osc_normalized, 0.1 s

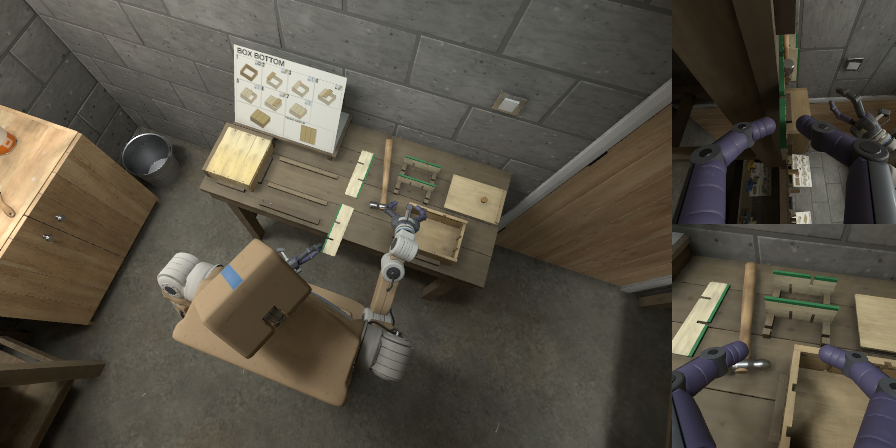R 520 -213 156, 81 12 -57, 14 -99 0, 60, tips 0 -39 138, 0 38 139. L 310 38 4, 82 -57 0, 0 0 100, 17, tips 0 19 144, 0 -15 143. Base. Camera -4 -161 1385, 29 12 -95, 35 -94 -1

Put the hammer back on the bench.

[0.000, 0.000, 0.000, 0.000, 0.000, 0.000, 0.05, 0.000, 0.000, 0.000, 0.000, 0.000, 0.000, 0.000, 0.000, 0.000, 0.000, 0.000, 0.000, 0.50, 0.000, 0.000, 0.000, 0.000, 0.000, 0.000, 0.000, 0.000, 0.000]
